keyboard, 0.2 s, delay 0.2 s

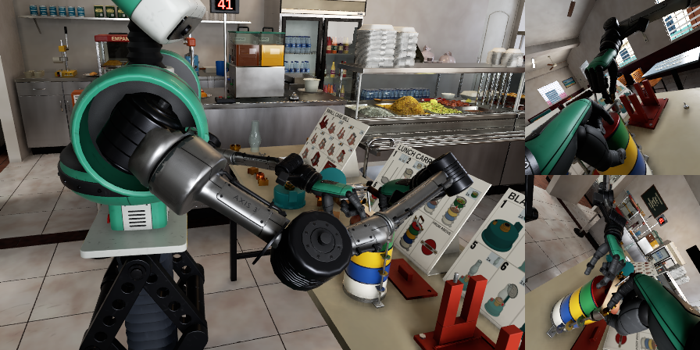R 303 408 805, 11 95 28, -46 -21 87, 0, tips 12 36 124, 16 57 125, 6 43 71, -10 40 64, -21 39 58. L 227 452 860, 37 84 -39, -79 51 34, 29, tips 15 -16 125, 15 -78 125, 6 -43 74, -10 -41 66, -22 -39 59. Base. Camera 646, 1 35 94, 100 -2 0

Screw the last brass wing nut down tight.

R> e2 index 0 1 0 middle 0 0 -1 ring 0 0 -2 little -1 0 -2 L> x15
